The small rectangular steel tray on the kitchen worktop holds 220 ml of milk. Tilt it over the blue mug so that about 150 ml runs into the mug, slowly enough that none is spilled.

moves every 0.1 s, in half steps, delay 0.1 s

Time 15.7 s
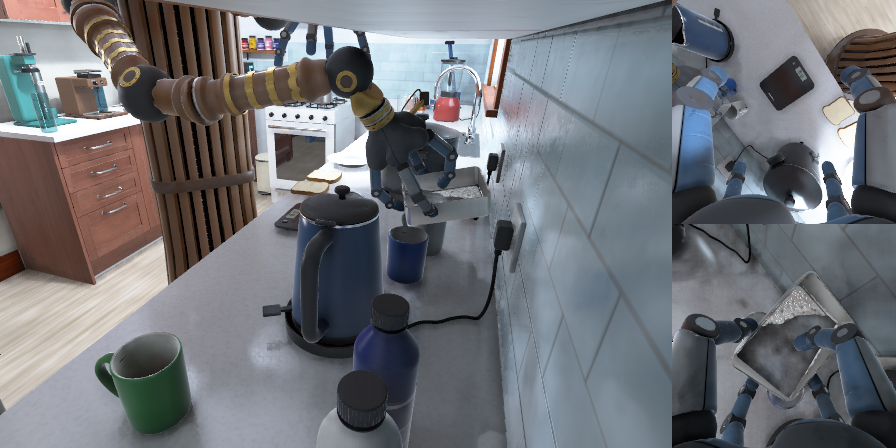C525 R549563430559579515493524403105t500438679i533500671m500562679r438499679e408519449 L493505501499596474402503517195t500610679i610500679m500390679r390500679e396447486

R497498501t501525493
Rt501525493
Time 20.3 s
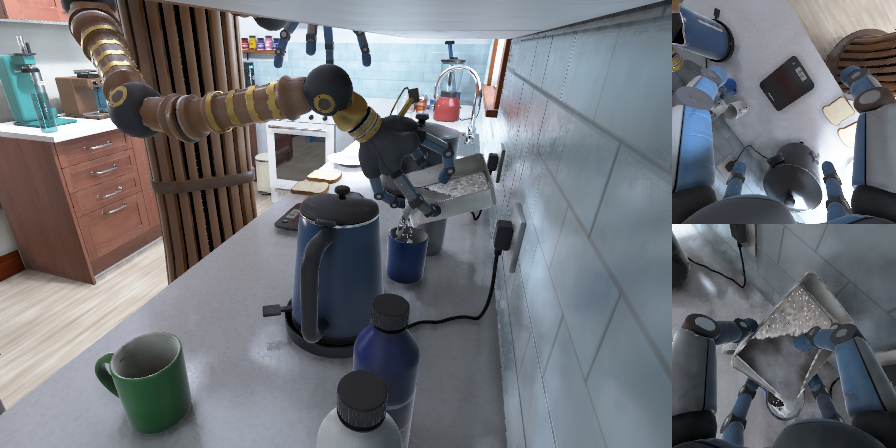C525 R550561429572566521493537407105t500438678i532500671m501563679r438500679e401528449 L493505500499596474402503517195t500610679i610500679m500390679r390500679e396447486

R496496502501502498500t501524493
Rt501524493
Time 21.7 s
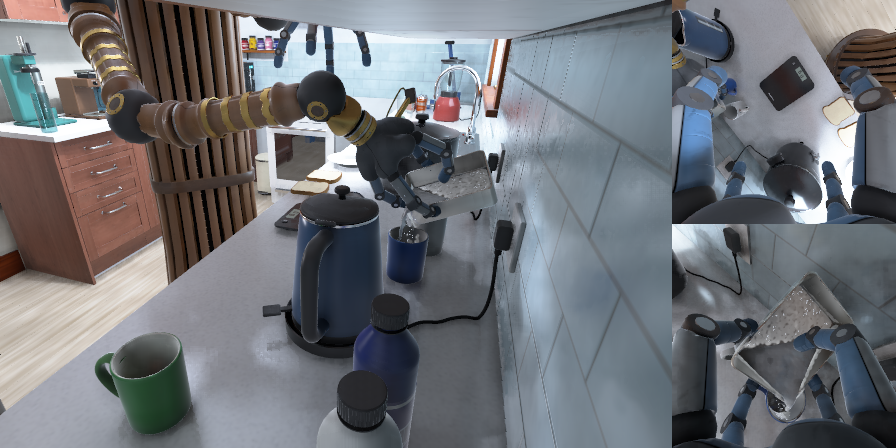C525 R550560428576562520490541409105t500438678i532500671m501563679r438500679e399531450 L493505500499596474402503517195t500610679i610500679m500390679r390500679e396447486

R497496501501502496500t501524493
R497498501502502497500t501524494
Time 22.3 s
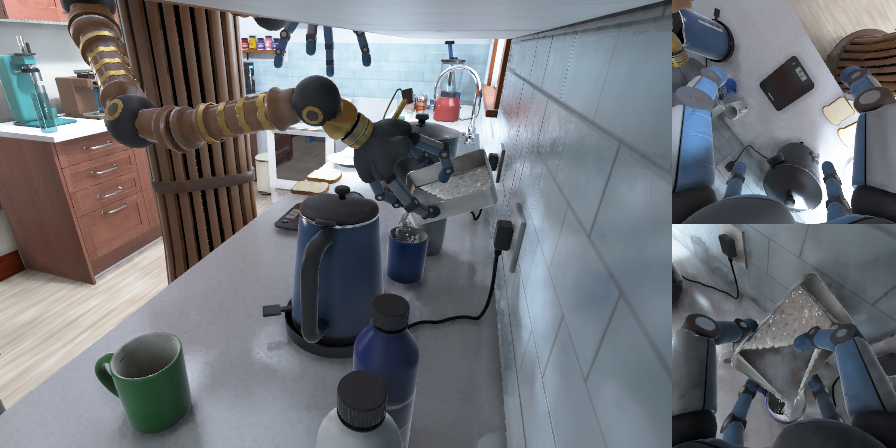C525 R550560427579559518489543410105t500438678i532500671m501563679r438500679e397533450 L493505500499596474402503517195t500610679i610500679m500390679r390500679e396447486

R497496501501504496500t501524493
R497498501502504497500t501524494
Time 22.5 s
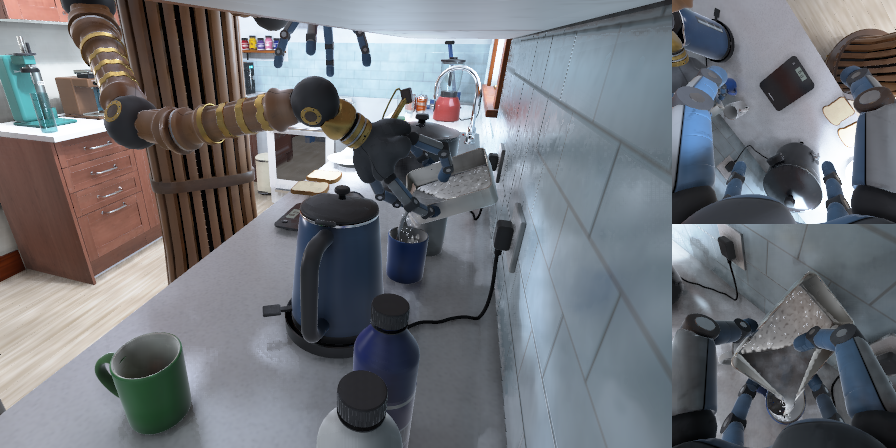C525 R550559427580557517488544411105t500438678i532500671m501563679r438500679e396535451 L493505500499596474402503517195t500610679i610500679m500390679r390500679e396447486

R497496501502504497500t501524494
R497496501501504496500t501524494
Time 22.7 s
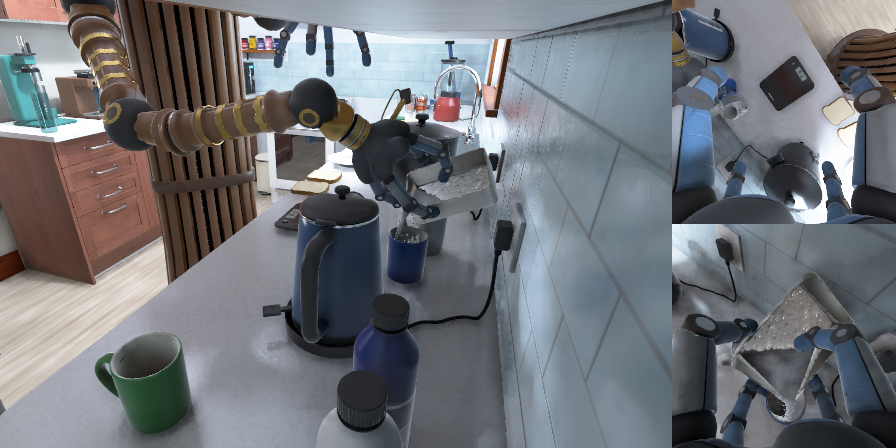C525 R550559426581556517487545411105t500438678i532500671m501563679r438500679e396535451 L493505500499596474402503517195t500610679i610500679m500390679r390500679e396447486

R497496501501504496500t501524493
R497496501503506495500t501524493
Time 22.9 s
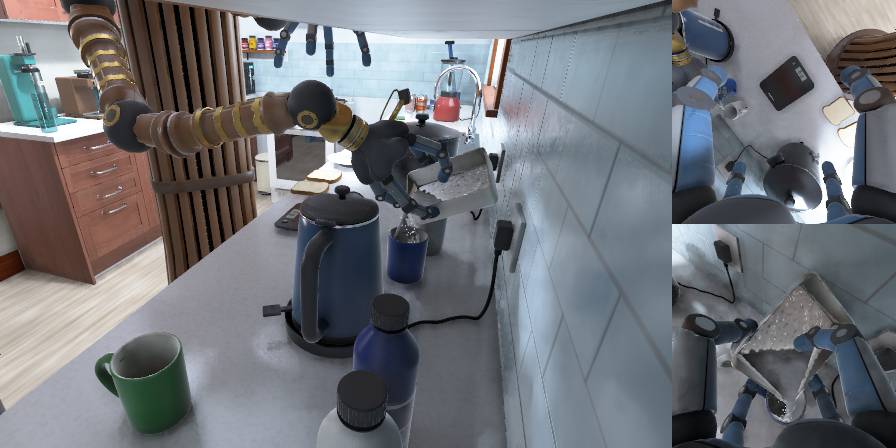C525 R550559426582555516487545412105t500438678i532500671m501563679r438500679e395537452 L493505500499596474402503517195t500610679i610500679m500390679r390500679e396447486

R496496499503506495500t501524494
R496496499501504496500t501523494r528501493
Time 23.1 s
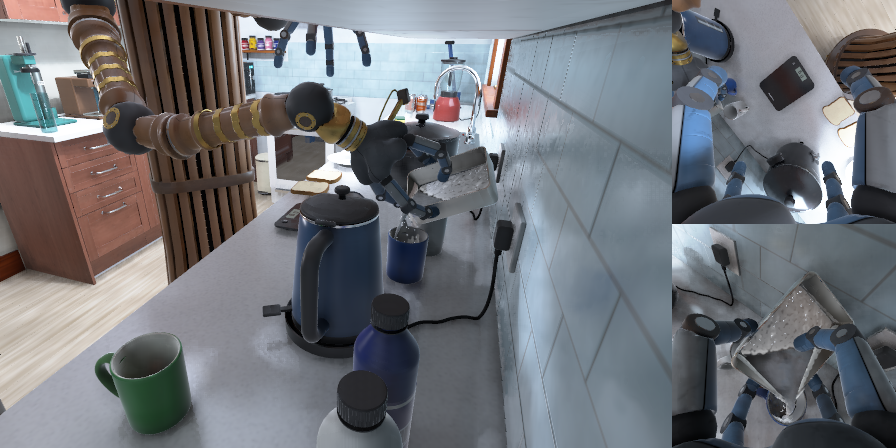C525 R549559426583553515485547413105t500438678i532500671m501563679r438500679e394538452 L493505500499596474402503517195t500610679i610500679m500390679r390500679e396447486

R497494498501504496500t501523494
R498496499502506494500t501524493
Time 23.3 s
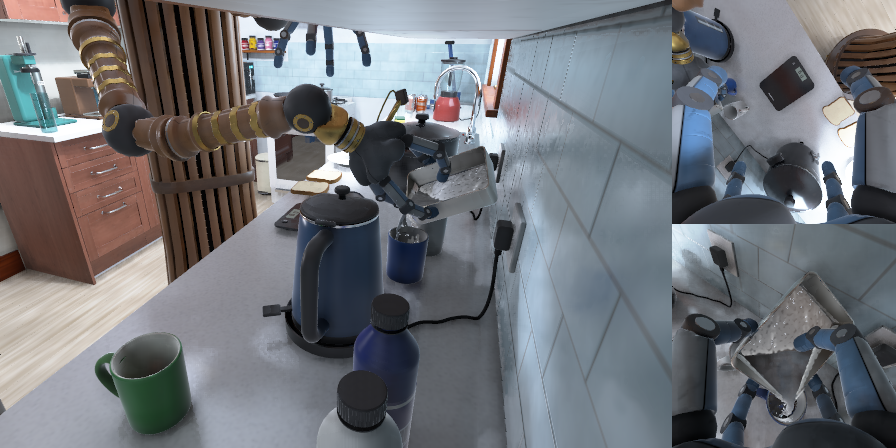C525 R549559426584552514485547413105t500438678i532500671m501563679r438500679e394539453 L493505500499596474402503517195t500610679i610500679m500390679r390500679e396447486

R497496501502506494500t501524494
R497498501502506494500t501523494
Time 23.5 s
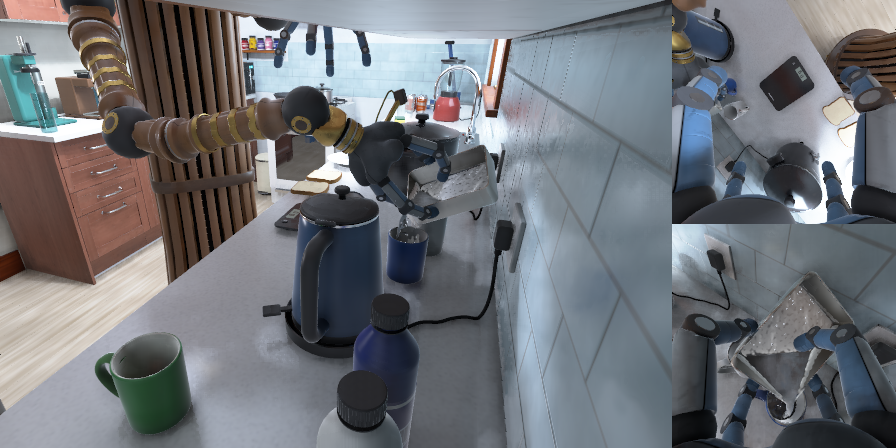C525 R549559425586550512484548414105t500438678i532500671m501563679r438500679e393540453 L493505500499596474402503517195t500610679i610500679m500390679r390500679e396447486

R496496499502506494500t501523494
R496496499503508495500t501523494
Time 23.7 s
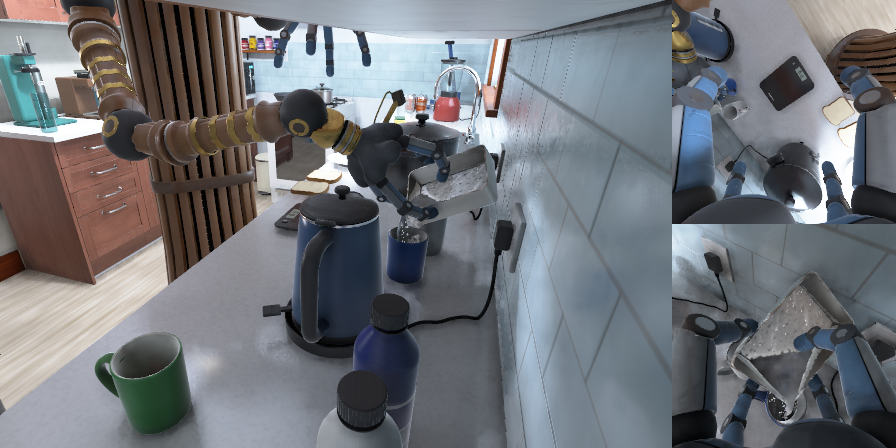C525 R549559425587548510483549415105t500438678i532500671m501563679r438500679e392542454 L493505500499596474402503517195t500610679i610500679m500390679r390500679e396447486

R497496501502508497500t501523494
R497498501501506496500t501523494
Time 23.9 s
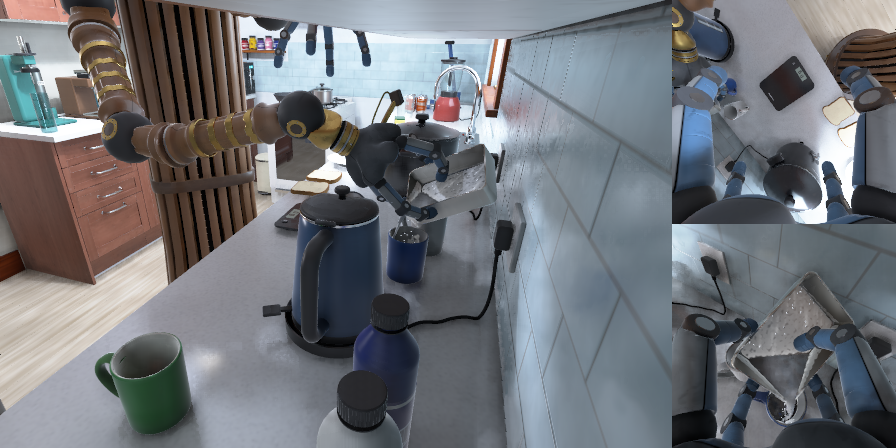C525 R549558424588547508481551416105t500438678i532500671m501563679r438500679e391543455 L493505500499596474402503517195t500610679i610500679m500390679r390500679e396447486

R497496501502506494500t501523494
R497496501502506494500t501523494
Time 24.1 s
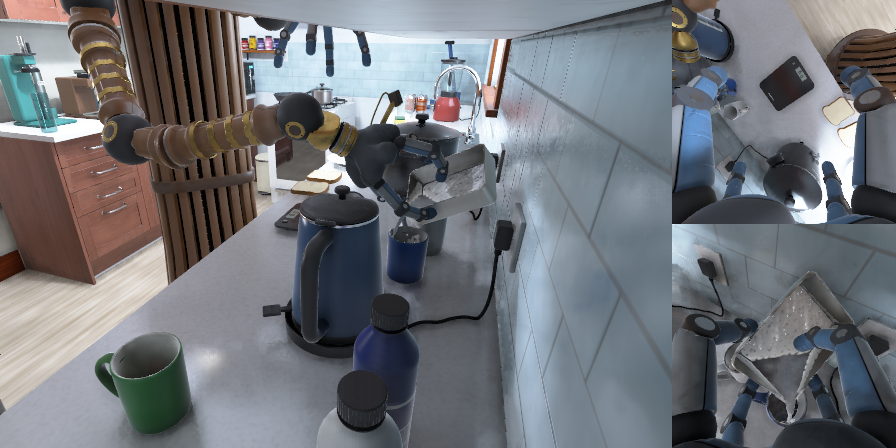C525 R549558424589546507480551417105t500438678i532500671m501563679r438500679e390545456 L493505500499596474402503517195t500610679i610500679m500390679r390500679e396447486

R497498501501504496500t501523494
R497498501501504496500t501523494
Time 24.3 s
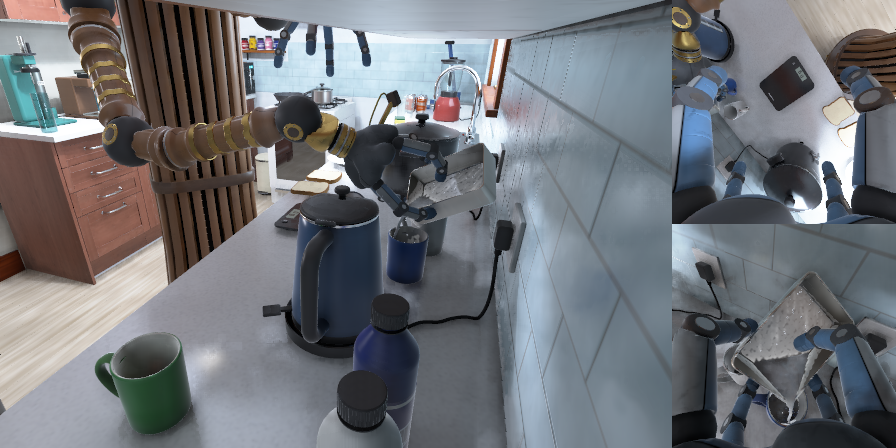C525 R549558424590544505479552417105t500438678i532500671m501563679r438500679e390546457 L493505500499596474402503517195t500610679i610500679m500390679r390500679e396447486

R497496501501504496500t501523494e496500499
R499496502499504497500t501523494
